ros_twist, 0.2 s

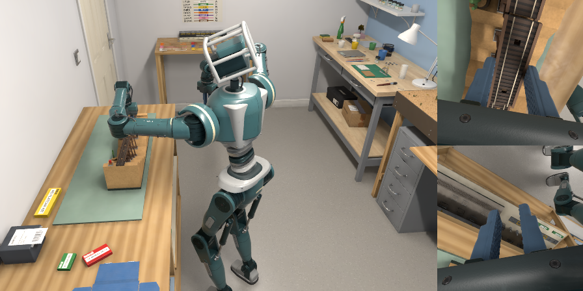R 361 -201 203, -1 0 -100, -100 1 1, 22. L 534 210 175, 0 0 -100, -71 -71 0, 35. Base. Camera -805 1106 1047, 54 -65 -54, -77 -64 0

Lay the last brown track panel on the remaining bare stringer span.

right_twist: {linear: {x: 0.000, y: 0.000, z: 0.000}, angular: {x: 0.00, y: 0.00, z: 0.00}}
right_gripper: {position: 0.022}
left_twist: {linear: {x: 0.001, y: -0.001, z: -0.007}, angular: {x: 0.00, y: 0.00, z: 0.00}}
left_gripper: {position: 0.027}
cmd_vel: {linear: {x: 0.000, y: 0.000}, angular: {z: 0.00}}
